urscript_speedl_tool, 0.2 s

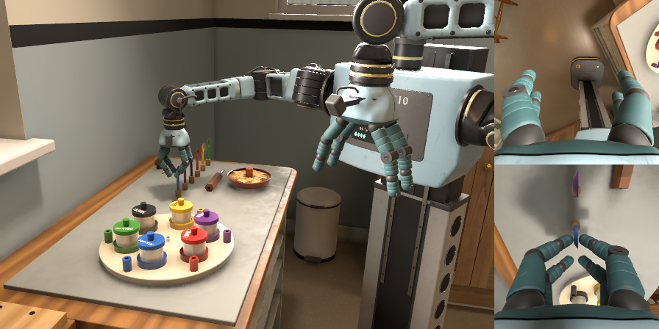R -204 457 1242, 0 100 0, 98 0 -21, 7, tips 19 -12 131, 19 11 131, -19 10 131, -19 -13 131. L 176 227 626, 0 100 0, -67 0 74, 112, tips 19 66 131, 19 -66 131, -19 -66 131, -19 66 131. Base. Camera 561, 1 33 94, 100 -2 0

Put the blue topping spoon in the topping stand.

speedl(in_tool([0.000, 0.000, 0.000, 0.00, 0.00, 0.00]), a=5) # right
rq_move(255) # right
set_thumb([0.000, 0.011, 0.000]) # right
set_index([0.000, -0.013, 0.000]) # right
set_middle([0.000, -0.013, 0.000]) # right
set_ring([0.000, 0.010, 0.000]) # right
speedl(in_tool([0.000, 0.000, 0.000, 0.00, 0.00, 0.00]), a=5) # left
rq_move(0) # left
set_thumb([0.000, 0.000, 0.000]) # left
set_index([0.000, 0.000, 0.000]) # left
set_middle([0.000, 0.000, 0.000]) # left
set_ring([0.000, 0.000, 0.000]) # left
set_base([0.000, 0.000, 0.00])
